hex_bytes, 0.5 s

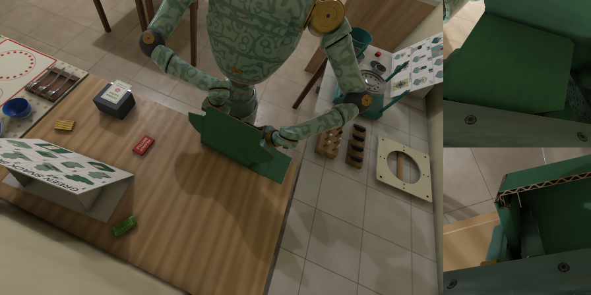R 58 795 529, 0 100 0, 89 0 -46, 9. L 224 802 439, -47 83 31, -41 11 -91, 110. Base. Camera 1587, 10 89 45, 99 -12 0

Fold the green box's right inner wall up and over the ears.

8018008007F87EF804F3B6C473658077E7F678413F800800800
